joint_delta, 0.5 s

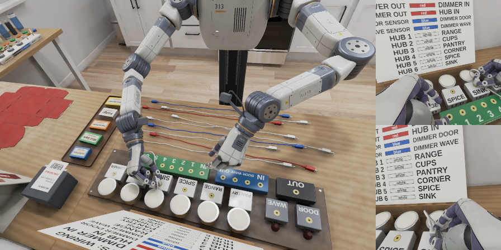R joints 54 32 -53 64 72 -30 39, 761 -160 860, 20 70 -68, 98 -20 8, 0, tips 16 37 123, 19 58 125, 7 45 63, -10 43 56, -22 41 51. L joints 79 30 -86 81 65 -39 70, 684 13 924, -1 -58 -82, -100 2 0, 14, tips 15 -27 124, 16 -67 126, 7 -43 74, -10 -40 66, -21 -39 60. Torso joints 653. Base. Camera 1011 91 1485, -61 -25 -75, -25 96 -12

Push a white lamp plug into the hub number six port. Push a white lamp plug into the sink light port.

R493489501478513511475500t502523490i501476489m500500500r500500500l500500500 L500498500494504501495499t500500501i500500500m500500500r500500500l500500500 B500500500
